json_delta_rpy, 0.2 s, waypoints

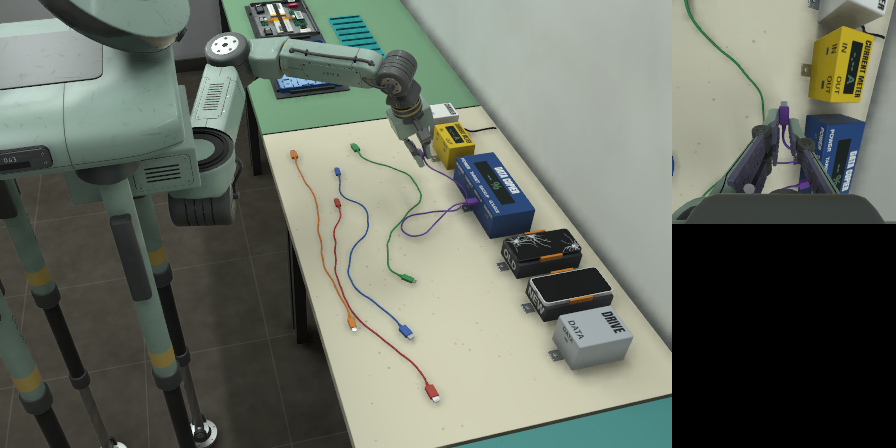R 719 177 84, 34 13 -93, 94 5 35, 11. Base. Camera 225 -994 972, 18 73 -66, 97 -24 0

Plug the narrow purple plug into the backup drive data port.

{"arm": {"position": {"x": -0.5, "y": -47.3, "z": 0.0}, "rotation": {"roll": 2.7, "pitch": -4.6, "yaw": -7.6}, "grip": 0.00}, "base": {"forward": -0.1, "left": 0.0, "turn_left": 0.0}}
